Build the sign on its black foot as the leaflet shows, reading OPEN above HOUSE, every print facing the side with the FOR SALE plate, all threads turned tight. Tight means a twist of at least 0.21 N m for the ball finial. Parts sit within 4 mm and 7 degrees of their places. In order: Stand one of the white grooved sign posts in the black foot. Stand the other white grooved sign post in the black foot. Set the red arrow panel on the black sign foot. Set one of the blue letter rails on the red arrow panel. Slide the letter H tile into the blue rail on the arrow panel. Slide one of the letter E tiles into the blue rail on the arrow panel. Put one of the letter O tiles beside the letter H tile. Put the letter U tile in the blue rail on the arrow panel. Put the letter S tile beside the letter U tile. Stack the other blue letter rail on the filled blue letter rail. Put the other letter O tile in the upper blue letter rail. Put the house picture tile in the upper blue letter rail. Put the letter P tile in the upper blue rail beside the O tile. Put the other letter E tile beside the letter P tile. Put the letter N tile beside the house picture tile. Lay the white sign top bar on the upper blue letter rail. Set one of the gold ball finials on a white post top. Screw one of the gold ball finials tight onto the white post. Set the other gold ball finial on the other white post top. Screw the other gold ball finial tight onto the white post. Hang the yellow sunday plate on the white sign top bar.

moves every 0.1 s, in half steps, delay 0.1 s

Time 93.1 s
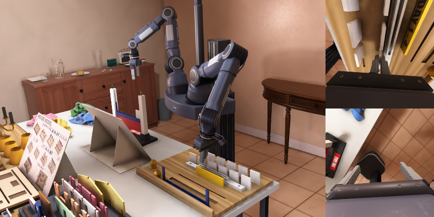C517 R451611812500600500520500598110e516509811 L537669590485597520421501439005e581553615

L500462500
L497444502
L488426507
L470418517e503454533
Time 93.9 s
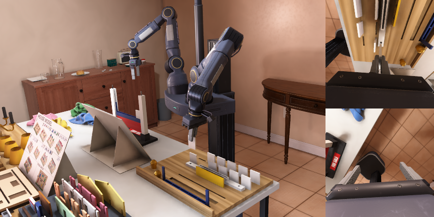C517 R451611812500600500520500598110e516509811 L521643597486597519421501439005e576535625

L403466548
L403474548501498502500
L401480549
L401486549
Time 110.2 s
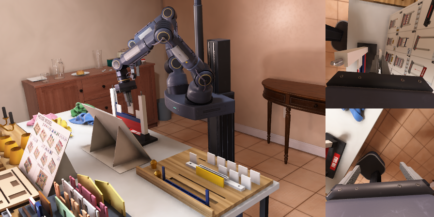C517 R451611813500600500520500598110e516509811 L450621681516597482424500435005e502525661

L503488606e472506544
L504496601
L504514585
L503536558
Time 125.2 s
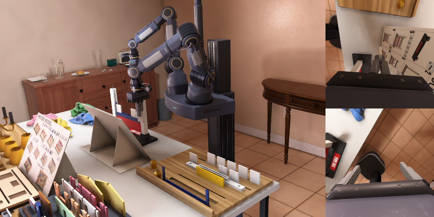C517 R451611812500600500520500598110e516509811 L461627650500600500424500436005e527530630

L437484588
L439482592
L447484592e430518531
L453484596500498500500e433518536
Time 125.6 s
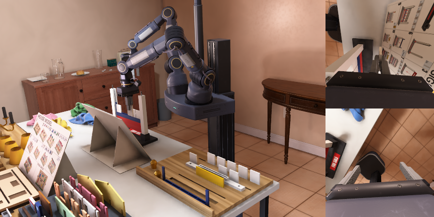C517 R451611813500600500520500598110e516509811 L448624670500600500424500435005e512533637

L462484602e438512544
L473484607e446506551
L488488608e453502552
L497492608e461494561
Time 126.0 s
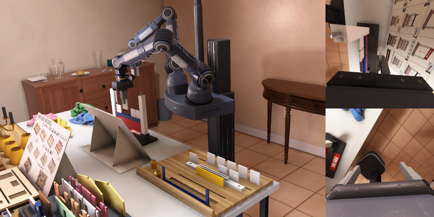C517 R451611813500600500520500598110e516509811 L442621693500600500424500435005e500535648

L501498607e471474587
L503508599e480466603
L504526576e484478590
L502546545501498502500e483496563
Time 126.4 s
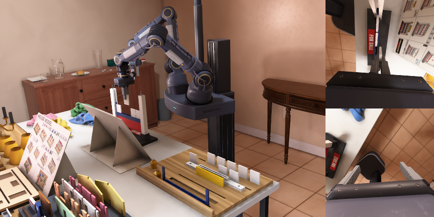C517 R451611813500600500520500598110e516509811 L442623713500600500424500435005e495529667

L502558520e480508541
L502556503e479514524
L503546498e483514514
L503528498
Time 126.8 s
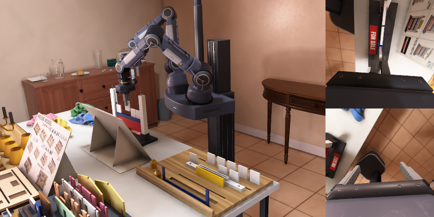C517 R451611813500600500520500598110e516509811 L442635716500600500425500434005e491532673

L503512501
L502504499
hold
hold
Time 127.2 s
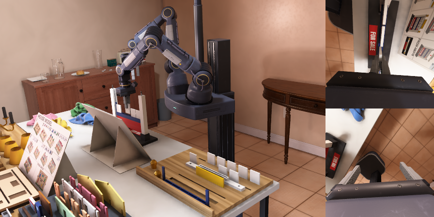C517 R451611813500600500520500598110e516509811 L442637716500600500425500434005e490532674

hold
hold
L503498498
L504498495
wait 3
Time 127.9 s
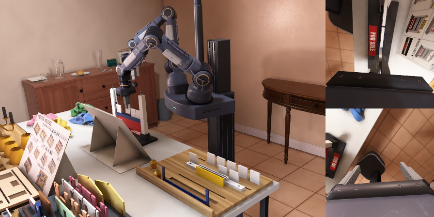C517 R451611813500600500520500598110e516509811 L442637716500600500425500434005e490532673

L503500498
L503502498
L504504495
L506506494499500498500
L506506494
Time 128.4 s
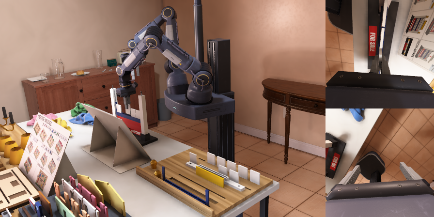C517 R451611813500600500520500598110e516509811 L442638715500600500425500434005e490533673

L504508495
L503508498
L503508501
L503510501
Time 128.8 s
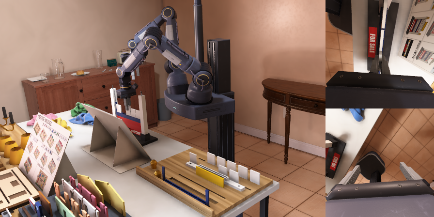C517 R451611813500600500520500598110e516509811 L443640715501600500425500434005e489533673

L502510499
L503508498
L503506498
L502506499
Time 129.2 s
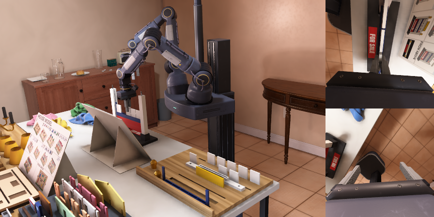C517 R451611813500600500520500598110e516509811 L443642715501600500425500434005e488534674

L502506499
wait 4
L503500498500500500515
hold
hold
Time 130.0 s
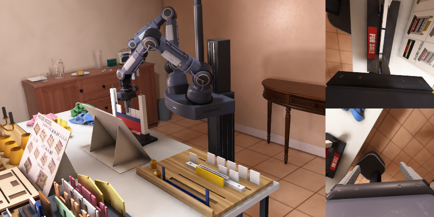C517 R451611813500600500520500598110e516509811 L443643715500600500425500434005e488535674

hold
L502500499
hold
L502492499
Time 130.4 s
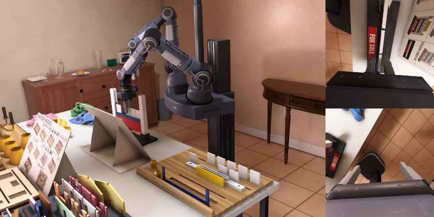C517 R451611813500600500520500598110e516509811 L443643715501600500425500434020e488535674

L502482499
L502464499
L503444498
L504430482
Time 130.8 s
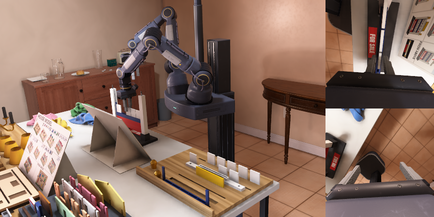C517 R451611813500600500520500598110e516509811 L443638714501600500425500434020e491531673

L504428450
L505444419
L505470400
L509492391500502500500
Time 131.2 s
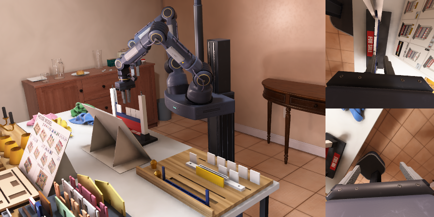C517 R451611813500600500520500598110e516509811 L443625702500600500425500434020e500526663

L512504392
L522510393
L536512394
L550514402500502500500
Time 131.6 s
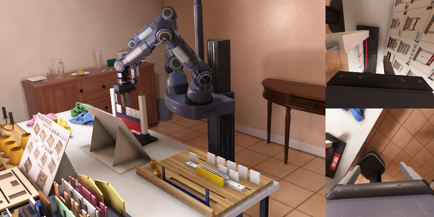C517 R451611813500600500520500598110e516509811 L446626679500600500424500435020e509525652

L561514405
L568514409
L572514413
L572514420
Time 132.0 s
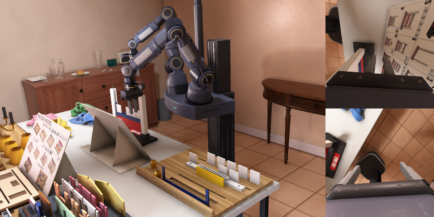C517 R451611813500600500520500598110e516509811 L460629658500600501424501435020e521522644

L576514420
L577514422500502500500
L580514422
L581514424
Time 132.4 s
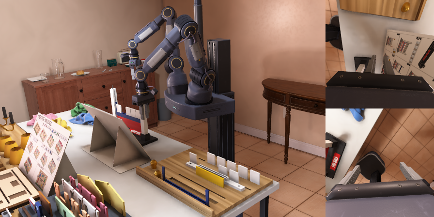C517 R451611813500600500520500598110e516509811 L476633641500600501423500436020e534520640

L584514425
L581514429
L585514427497502499500
L587514430
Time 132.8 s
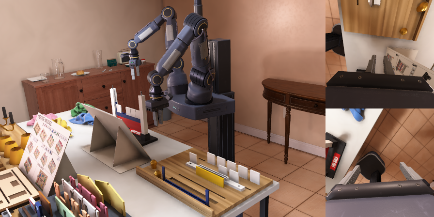C517 R451611812500600500520500598110e516509811 L493636624500600501423500436020e544519639

L585512431
L587514430500500500500
L587514430
L589514431500502500500
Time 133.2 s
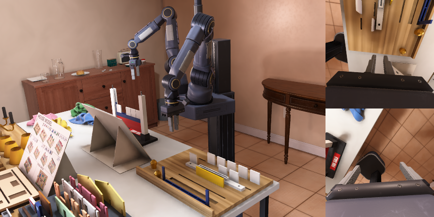C517 R451611812500600500520500598110e516509811 L512639609500600501422500437020e551519637

L586514433
L586514433e538518478
L584514434e550526474
L588514432e559530474
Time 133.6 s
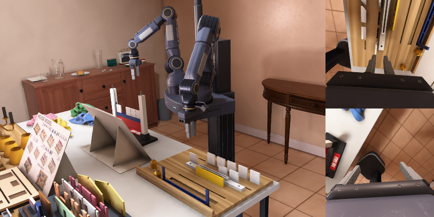C517 R451611812500600500520500598110e516509811 L531643594500600501422500438020e560523633

L586514433499502498500e561534474
L588514432e564538475
L587514434e563542478
L590514433498500501500e560546480
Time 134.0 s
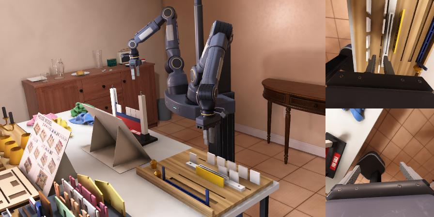C517 R451611812500600500520500598110e516509811 L549646579501600501421501438020e574532627

L584514434e555550480
L588514432e554556478
L588516432500502500500e544558477
L583520435e535562476
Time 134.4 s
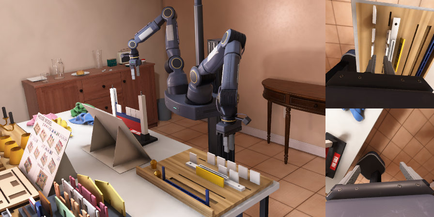C517 R451611812500600500520500598110e516509811 L568649564500600501421500439020e585544622

L581528436
L571540446
L546550464
L524548482
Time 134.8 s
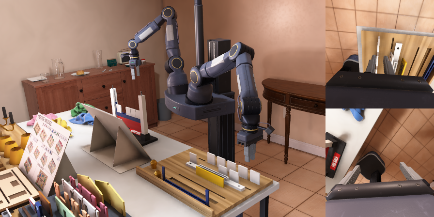C517 R451611812500600500520500598110e516509811 L584657551499600501421500439020e590559616

L508534493
L500518500
L499506503
hold
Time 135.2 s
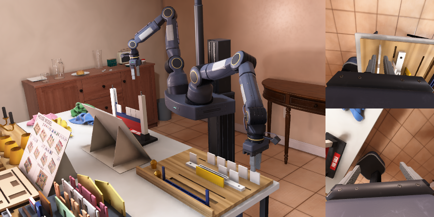C517 R451611812500600500520500598110e516509811 L586664549500600501421500439020e590563615

hold
hold
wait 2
L498496504
hold
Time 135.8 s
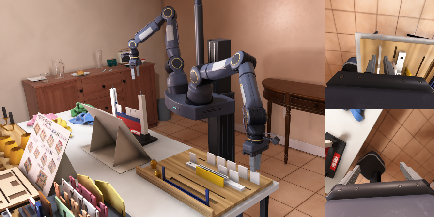C517 R451611812500600500520500598110e516509811 L586664549500600500421500439020e590563615

hold
hold
L499508503
L498516504
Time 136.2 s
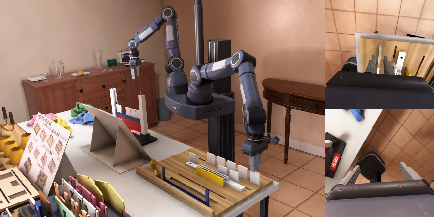C517 R451611812500600500520500598110e516509811 L586664549500600500421500439020e590563615

L499528503
L499532503
L501530502
L501520502
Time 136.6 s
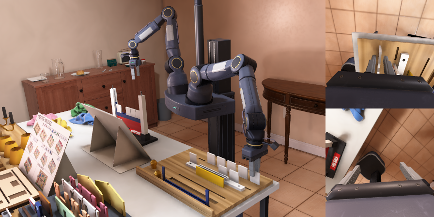C517 R451611812500600500520500598110e516509811 L586671550500600501421500439020e590568614

L501508502
hold
hold
L501498502500500500480
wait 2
